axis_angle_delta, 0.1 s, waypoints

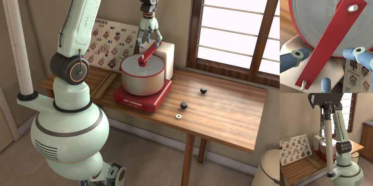R 451 -134 282, 0 0 -100, 0 100 0, 64, tips 0 -40 146, 34 20 146, -35 20 146. Base. Camera -765 -689 979, 71 36 -61, 44 -90 -2

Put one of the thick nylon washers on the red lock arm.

position: 0.0 0.1 -0.1; gripper: 9.3; thumb: 0.0 -1.9 0.3; index: 1.8 1.0 0.3; middle: -1.7 1.0 0.3
base: 0.0 0.0 0.0
